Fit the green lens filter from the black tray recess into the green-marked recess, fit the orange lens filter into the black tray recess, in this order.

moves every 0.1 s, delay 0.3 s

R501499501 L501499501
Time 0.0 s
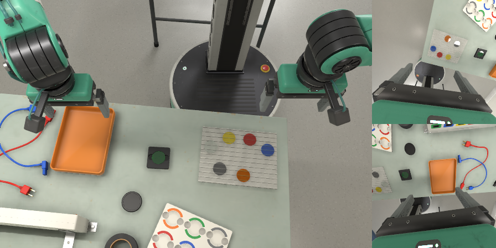C567 R442663323500600501400500499110e409576404 L555653322499600500400499500110e646610345

hold
R498498502
R495497504499501501500
R491497506499503501500
R487497508498503501500
R484497510498504502500
R481497512498505502500e494502515
R479497513498505502500e493503517
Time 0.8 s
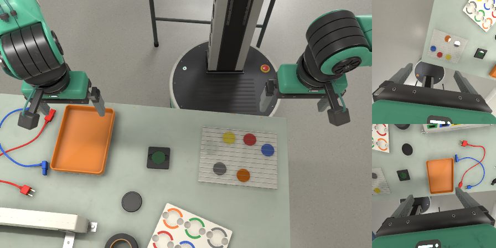C567 R439662324499600500400499502110e408576406 L555653322500600500400500500110e645610345

R478498514497505502500e491506520
R478501516497506502500
R478503517497506501500
R480505518497506501500
R483507518497506501500
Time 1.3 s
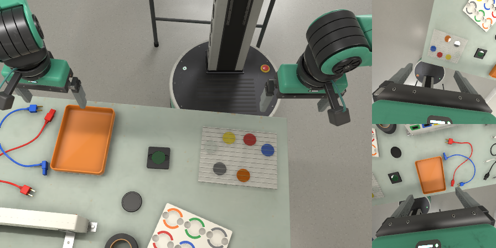C567 R428662330496600496401496511110e403579417 L555653322500600500400500500110e645610345

R486509517497506500500
R490511515497505499500e489526518
R495513513497504499500e489530516
R500516510497503499500e490532512
R505517507497502499500e491534509
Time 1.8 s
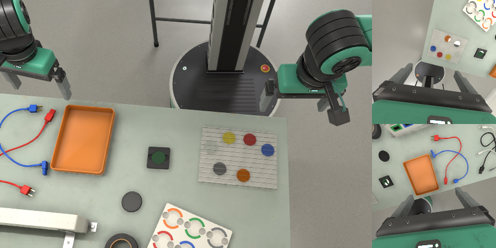C567 R418666339495599490402497522110e396589431 L555653322500600500400500500110e645610345

R511516504496501499500e492537506
R516515500496500499500e493539501
R520514497496499499500e494541496
R523512494495498499500e496539492
R528509491494497499500e498536487
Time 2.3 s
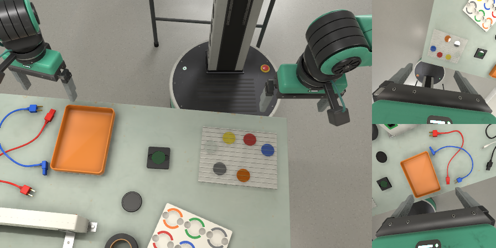C567 R421675342497599484403501526110e391605438 L555653322500600500400500500110e645610345

R531507489495496499500e500535485
R531504487495496499500e501531481 Le499499500
R532502487494496500500e502526479
R534498486493495501500e503524478
R533496487494495501500e504518476
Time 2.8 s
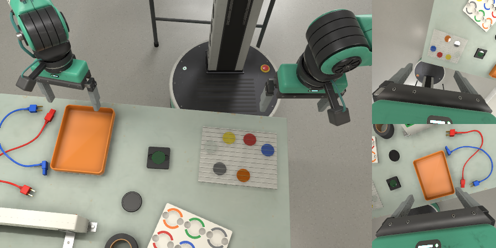C567 R434681337500597475402505520110e390623434 L555653322500600500400500500110e645610345

R531495488494495500500e505514477
R529493489494495501500e505512478
R527493490495495501500e505511479
R525492491495495501500e505506480
R522493493495496501500e505506483
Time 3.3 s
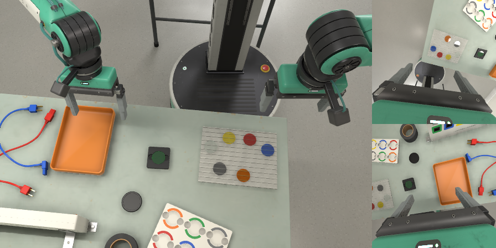C567 R451680329502594465401506511110e391634423 L555653322500600500400500500110e645610345

R518493495496497501500e504505486
R514494497497498501500e504501487
R511495498498498501500
R508496499
R504498500499499500500
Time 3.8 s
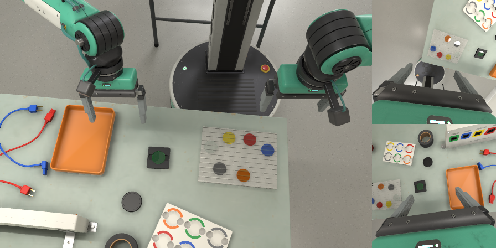C567 R462677325503590457400505503110e394637413 L555653322500600500400500500110e645609345

R501498501499500500500
hold
R501499501
R501499501500500500460
R505501498499500500460 L507500501
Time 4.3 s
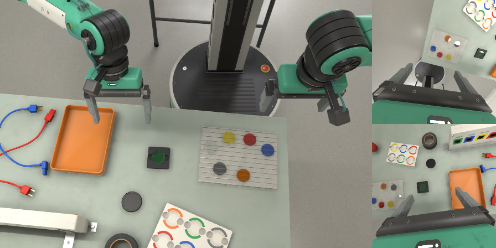C567 R464676324503590456400504502110e395637411 L555653322500600500400500500110e645610345

R511504493498500501460 L516499502
R520510488497501501460 L529499502
R527516484495501501500 L540499501
R529525482494502502500 L548500501
R528534482493502502500 L554499502
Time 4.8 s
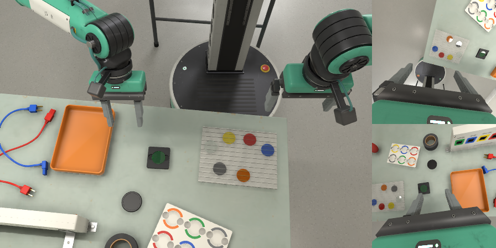C567 R467677322502589454400504502048e396639409 L559653322500600500400500500110e648610346

R523539485493502502500 L554499502
R516540491494501502500 L549499502
R510536495495501501500 L539500502e528501520
R505528498496501501500 L526499502
R501519500 L514499501
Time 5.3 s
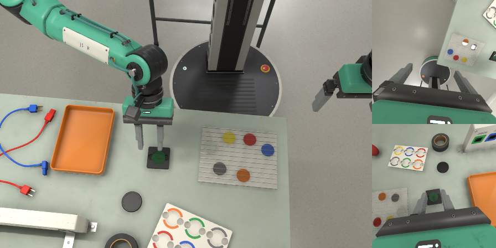C567 R480694313498583445400501505036e404652396 L586653322499600500400499500110e669613356

R500511500e502502499 L506499501
R500505501
R500501501
hold
hold
